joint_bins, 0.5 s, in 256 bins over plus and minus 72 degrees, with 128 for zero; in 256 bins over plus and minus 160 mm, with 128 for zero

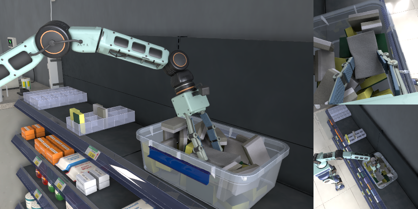R joints 39 54 11 55 142 -58 69, 583 -501 131, 4 -50 -87, -100 -7 0, 67. Torso joints 438. Camera -30 -952 480, 64 72 -27, 75 -67 1

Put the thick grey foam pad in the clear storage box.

128 127 128 130 127 130 129 177 128
